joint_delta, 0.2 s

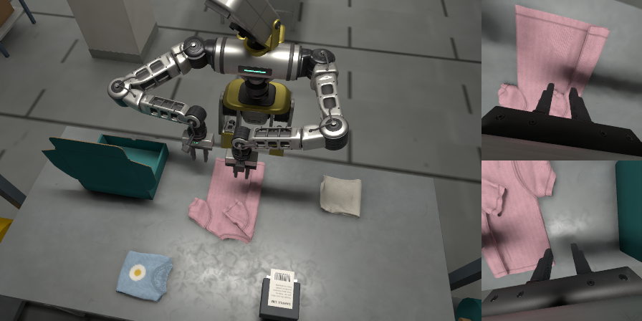R joints 69 56 -84 137 64 -89 81, 322 -178 107, 16 0 -99, -1 -100 0, 36. L joints 91 13 -103 105 83 -78 -88, 373 -8 107, 8 1 -100, 1 100 1, 30. Torso joints 427. Base. Camera 1004 83 1207, -53 -8 -84, -15 99 0

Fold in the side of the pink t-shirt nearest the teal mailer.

R500495506453489522461500 L495472498521489492551500 B500500500
